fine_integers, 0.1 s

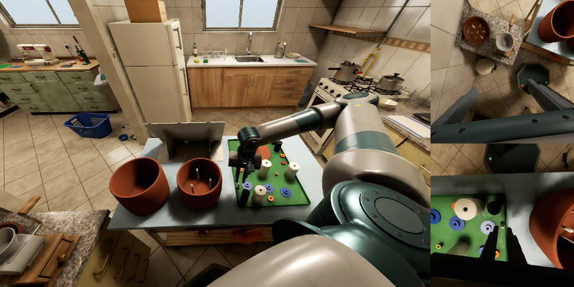R 392 -342 95, 0 0 -100, 62 78 0, 20. L 366 482 501, 0 0 -100, 0 -100 0, 128. Base. Head -31 43. Camera 124 -42 691, 63 -37 -68, -51 -86 0
39218,-34249,9514,-10379,-29639,-18,1975,36624,48223,50102,31409,23,-19,12800,0,0,0,-5375,7517

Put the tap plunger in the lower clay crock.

39146,-34261,9189,-10381,-29628,-40,1975,36617,48231,50085,31392,24,-21,12800,1,7,3,-5373,7516
